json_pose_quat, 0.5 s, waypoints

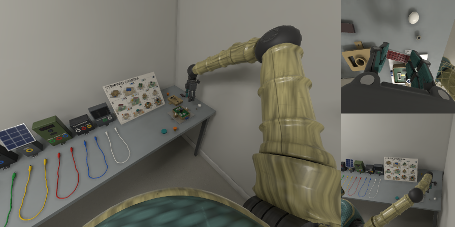R 884 -377 103, 0 0 -100, -100 -4 0, 55. Base. Head -14 42. Camera 132 -21 653, 72 -18 -67, -24 -97 0
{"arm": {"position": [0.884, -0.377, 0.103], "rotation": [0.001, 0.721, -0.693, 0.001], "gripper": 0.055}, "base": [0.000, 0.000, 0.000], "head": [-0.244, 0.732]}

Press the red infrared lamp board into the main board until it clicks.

{"arm": {"position": [0.870, -0.342, 0.108], "rotation": [-0.002, 0.895, -0.447, -0.001], "gripper": 0.044}}
